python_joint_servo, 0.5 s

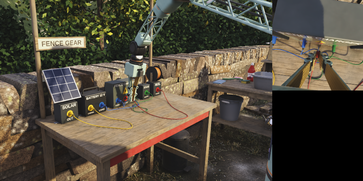R joints 10 65 71 3 35 -12, 1042 -160 69, 17 0 -99, 0 -100 0, 13. Torso joints 242. Base. Camera -50 941 514, 67 -70 -25, -72 -69 1
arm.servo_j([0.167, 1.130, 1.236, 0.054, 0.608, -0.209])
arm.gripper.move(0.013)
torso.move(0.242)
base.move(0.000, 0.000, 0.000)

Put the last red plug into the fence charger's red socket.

arm.servo_j([0.160, 1.174, 1.122, 0.048, 0.673, -0.196])
arm.gripper.move(0.000)
